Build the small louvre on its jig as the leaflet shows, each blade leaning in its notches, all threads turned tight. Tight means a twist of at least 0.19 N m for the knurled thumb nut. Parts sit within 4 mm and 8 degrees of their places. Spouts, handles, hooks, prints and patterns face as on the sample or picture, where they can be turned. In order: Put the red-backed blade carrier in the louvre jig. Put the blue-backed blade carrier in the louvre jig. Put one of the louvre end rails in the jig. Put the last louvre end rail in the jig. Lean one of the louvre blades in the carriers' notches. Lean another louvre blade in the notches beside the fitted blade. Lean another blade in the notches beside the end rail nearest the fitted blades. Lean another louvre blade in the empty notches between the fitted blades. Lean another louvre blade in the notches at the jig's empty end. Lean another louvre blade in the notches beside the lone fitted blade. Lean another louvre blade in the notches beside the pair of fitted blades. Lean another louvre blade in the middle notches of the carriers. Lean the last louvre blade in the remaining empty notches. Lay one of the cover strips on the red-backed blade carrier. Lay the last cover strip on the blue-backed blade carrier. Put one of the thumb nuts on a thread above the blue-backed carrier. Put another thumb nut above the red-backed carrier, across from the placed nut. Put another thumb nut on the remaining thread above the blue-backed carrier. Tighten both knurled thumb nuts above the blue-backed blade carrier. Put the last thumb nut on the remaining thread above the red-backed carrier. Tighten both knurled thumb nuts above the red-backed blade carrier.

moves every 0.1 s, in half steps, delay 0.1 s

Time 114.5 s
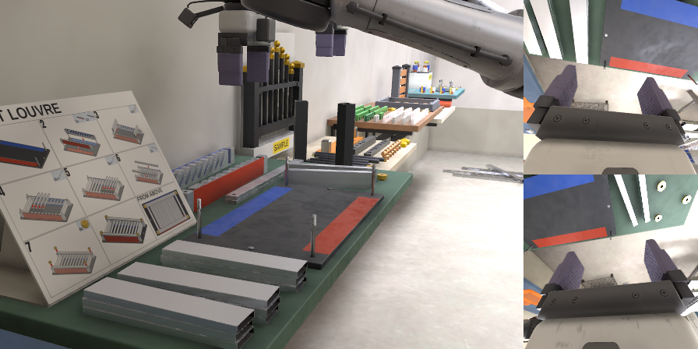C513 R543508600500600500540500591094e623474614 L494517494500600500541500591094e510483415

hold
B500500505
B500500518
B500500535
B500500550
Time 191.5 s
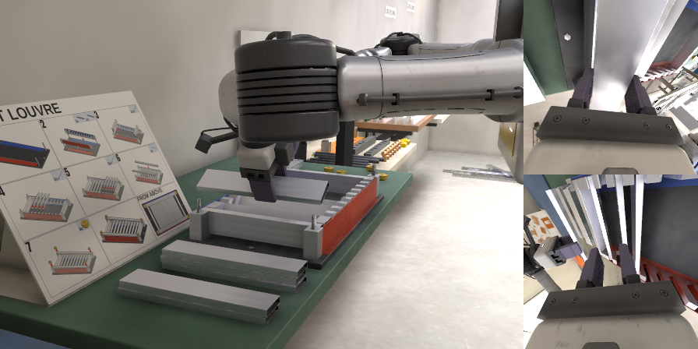C513 R513556542471571435529571564027e590507620 L508562498520587546534450580049e506512396

L543494606527502491500
L541514598524500491500
L535530585519500493500
L522538553512500496500
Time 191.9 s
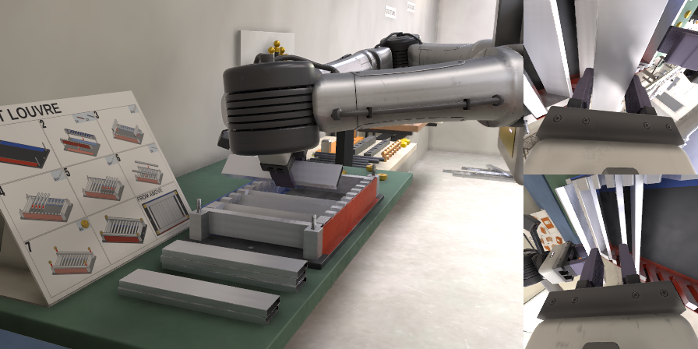C513 R513556542471571435529571564027e590507620 L517561520527575561530434569049e504519410

L507534523505500499500
L501524503
hold
hold
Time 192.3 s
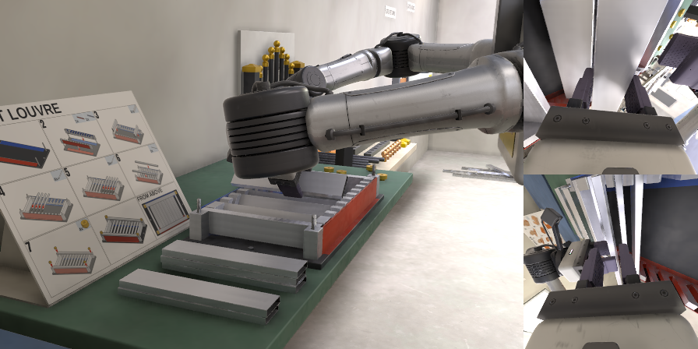C513 R513556542471571435529571564027e590507620 L520568527529571564529429565049e504526416

hold
R495510492 L496506495
R491522480 L494514487
R484538465 L491522480
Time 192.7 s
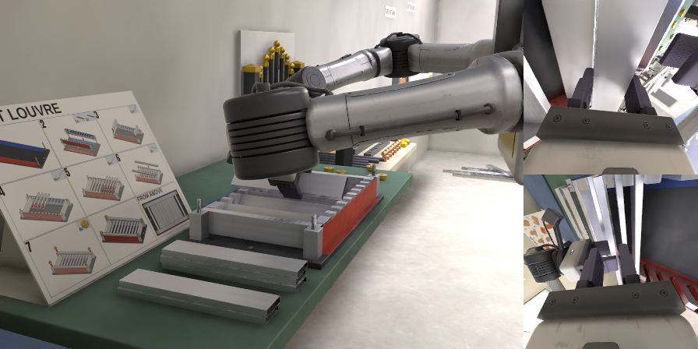C513 R512557542471571435529571564027e590507619 L520569527528571564529430565049e504526416

R480548453 L490522478
R481550454 L493518481
R483542462500500500491 L495516485
R489530475 Le500498496
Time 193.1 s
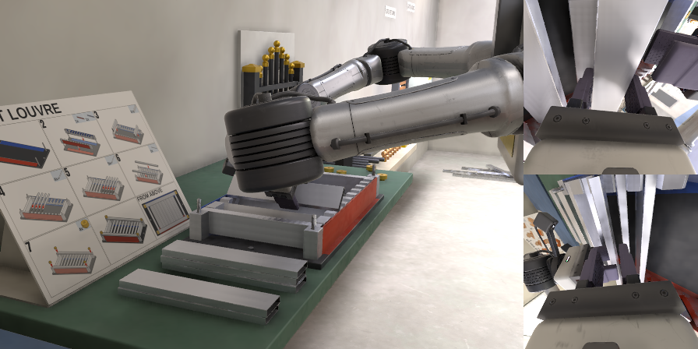C513 R509566533471571435529571564027e581511615 L518573523528571564529430565049e505529412

R492518486
hold
R499502497
hold
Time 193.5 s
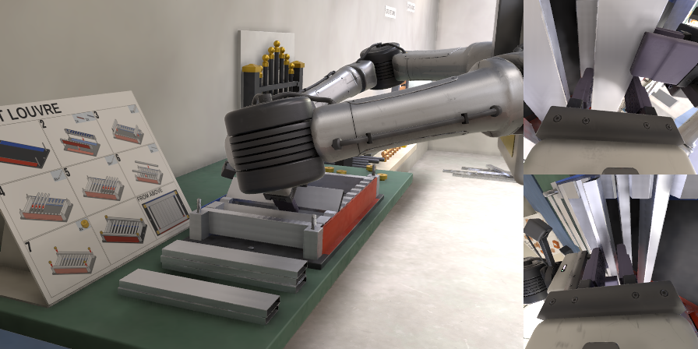C513 R507571529471571435529571564017e577514612 L518574522528571564529430565049e505528412

R500500500500500500489
hold
hold
hold
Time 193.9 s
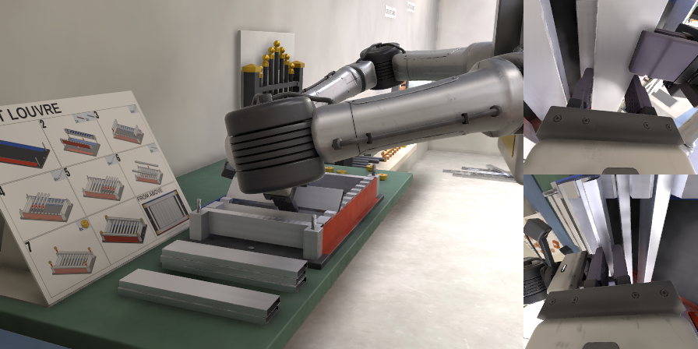C513 R507571529471571435529571564011e577514612 L518574522529571564529430565049e505528412

R500500500500500500496
hold
hold
L500500500500500500510
L500500500500500500507
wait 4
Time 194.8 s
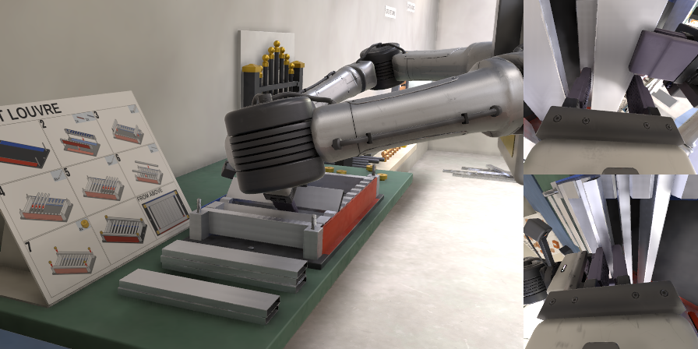C513 R507571529471571435529571565010e577514612 L518574522528571564529430565056e505528412

L498496496
L494486487
L488470474
L484456465496500502500
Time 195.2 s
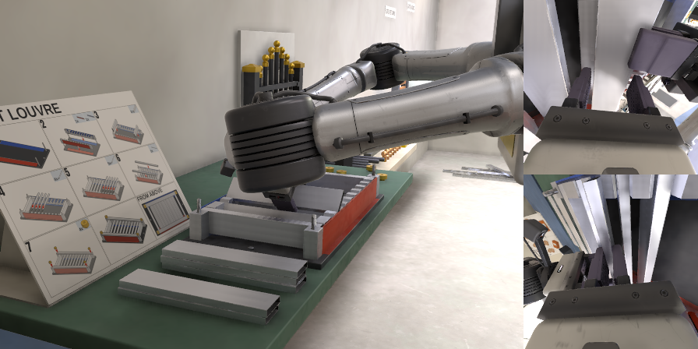C513 R507571529471571435529571565010e577514612 L517572520528571564529430565056e505528410

R499502497 L480462453488500504510
R497506493503500499500 L471482436481500507500e503458457
R492514486e481494486 L465502415478498510500e508462449
R488524477 L459512402475498511500e513468440
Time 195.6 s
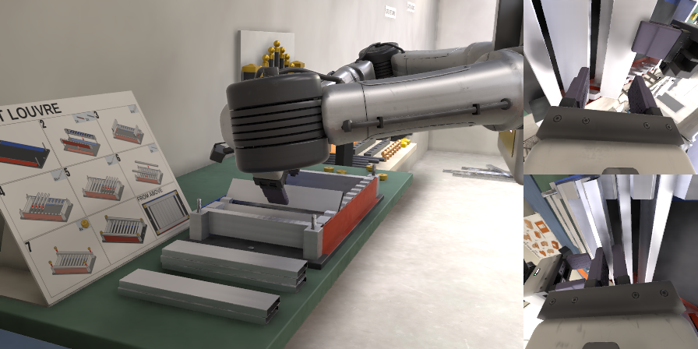C513 R506572528471571436529570565010e577513611 L512566509525578557531437571065e505521402

R489528472 L457514397472498511500e515470444
R489528475 L455514396469498512500e517472445
R491520480 L455512396469498512500e519470446
R493514489 L455512396471500513500
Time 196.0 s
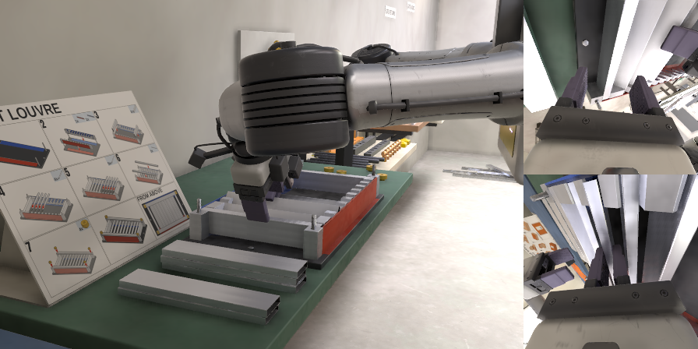C513 R504578523472572436529570565010e571515607 L503569487517590541534456583066e509514390

R497506493500500500510 L455512396471500513500
R499502497500500500504 L455512396470498510500
L455512396469498512500
L454512395471498513500e522482464
